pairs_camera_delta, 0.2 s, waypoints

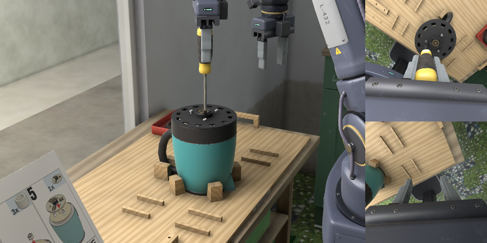R 235 -158 1437, 2 93 37, 80 -23 55, 56. L 49 -145 1171, 1 93 37, -5 -37 93, 29. Base. Camera 652, -2 -93 -38

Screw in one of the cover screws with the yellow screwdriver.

R: position x=+0 y=+0 z=+0 | L: position x=+0 y=+0 z=+1 rotation rx=-0.6 ry=-27.3 rz=-11.1 grip=-29 | base forward=+0 left=+0 turn_left=+0.0
